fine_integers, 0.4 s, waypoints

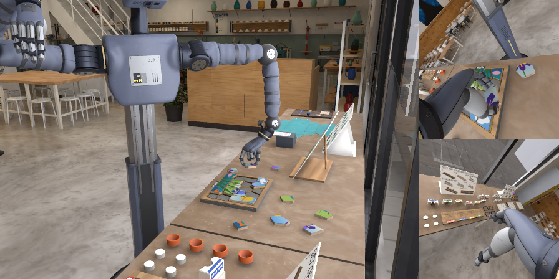R 479 -340 638, 0 0 -100, 100 0 0, 96, tips 15 -12 123, 21 106 124, 4 106 125, -13 107 122, -28 104 102. L 110 473 86, 0 0 -100, 6 100 0, 45, tips 15 -15 124, 24 -77 126, 7 -74 125, -10 -42 58, -22 -42 52. Camera 1532 -256 696, -90 33 -29, 35 94 -1
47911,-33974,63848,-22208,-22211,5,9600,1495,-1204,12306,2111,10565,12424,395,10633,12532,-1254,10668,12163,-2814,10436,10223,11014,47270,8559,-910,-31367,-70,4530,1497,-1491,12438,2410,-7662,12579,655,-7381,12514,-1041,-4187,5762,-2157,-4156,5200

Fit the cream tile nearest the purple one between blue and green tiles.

47913,-33974,63847,-22217,-22202,2,9600,1492,-1200,12307,2113,10562,12425,393,10631,12533,-1256,10666,12164,-2816,10434,10224,14804,44348,7645,6859,-30689,-3,3057,1569,-2200,12429,2362,-7149,12528,643,-7131,12461,-1016,-4166,5780,-2114,-4158,5184
